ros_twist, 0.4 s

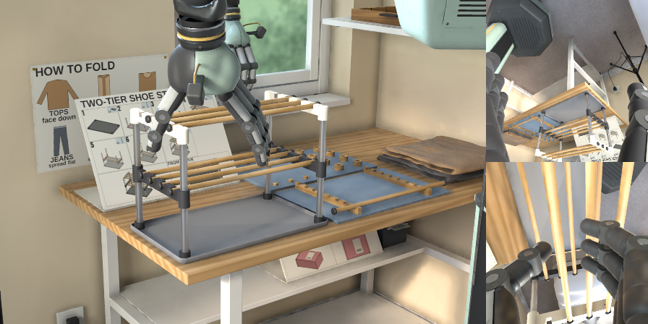R 433 -378 343, -11 15 -98, -56 81 19, 30, tips 0 -25 144, 23 22 146, 0 22 147, -23 22 147. L 461 362 404, -4 -26 -96, 99 -14 0, 126, tips 0 76 145, 23 -74 147, 0 -74 147, -23 -74 147. Base. Camera 418 1316 666, 0 -96 -29, -100 0 1

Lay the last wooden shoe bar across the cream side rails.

right_twist: {linear: {x: -0.216, y: -0.084, z: 0.011}, angular: {x: 0.05, y: 0.03, z: 0.00}}
right_gripper: {position: 0.030}
right_thumb: {thumb_x: 0.000, thumb_y: 0.000, thumb_z: 0.000}
right_index: {index_x: 0.000, index_y: 0.000, index_z: 0.000}
right_middle: {middle_x: 0.000, middle_y: 0.000, middle_z: 0.000}
right_ring: {ring_x: 0.000, ring_y: 0.000, ring_z: 0.000}
left_twist: {linear: {x: -0.001, y: 0.000, z: 0.001}, angular: {x: 0.00, y: 0.00, z: 0.00}}
left_gripper: {position: 0.126}
left_thumb: {thumb_x: 0.000, thumb_y: 0.000, thumb_z: 0.000}
left_index: {index_x: 0.000, index_y: 0.000, index_z: 0.000}
left_middle: {middle_x: 0.000, middle_y: 0.000, middle_z: 0.000}
left_ring: {ring_x: 0.000, ring_y: 0.000, ring_z: 0.000}
cmd_vel: {linear: {x: 0.000, y: 0.000}, angular: {z: 0.000}}
